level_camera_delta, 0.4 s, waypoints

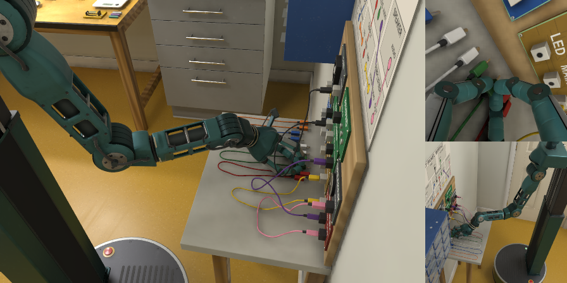R 185 728 655, 83 52 -19, 6 -43 -90, 5, tips 0 -14 152, 5 3 149, -11 7 151. Camera 746, -4 69 72, 100 6 0

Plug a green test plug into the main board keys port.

R490482503500500500495t500505498i500500500m505497497
